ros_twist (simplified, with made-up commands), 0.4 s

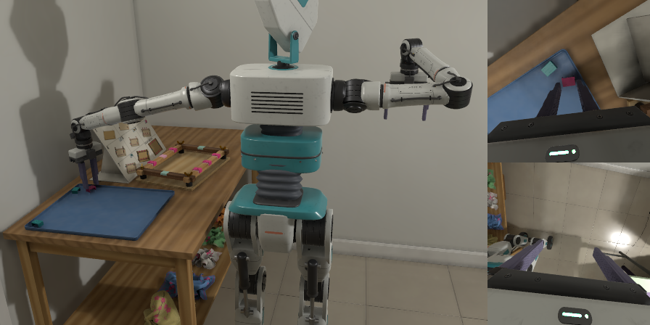R 310 -429 1077, 0 0 -100, 0 -100 0, 128. L 98 812 798, 1 1 -100, 92 -39 1, 40. Base. Camera -1553 -242 1623, 90 22 -38, 22 -97 -3

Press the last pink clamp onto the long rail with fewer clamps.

right_twist: {linear: {x: 0.000, y: 0.000, z: 0.000}, angular: {x: 0.00, y: 0.00, z: 0.00}}
right_gripper: {position: 0.128}
left_twist: {linear: {x: 0.002, y: -0.002, z: -0.035}, angular: {x: 0.00, y: 0.00, z: 0.01}}
left_gripper: {position: 0.040}
cmd_vel: {linear: {x: 0.000, y: 0.000}, angular: {z: 0.000}}
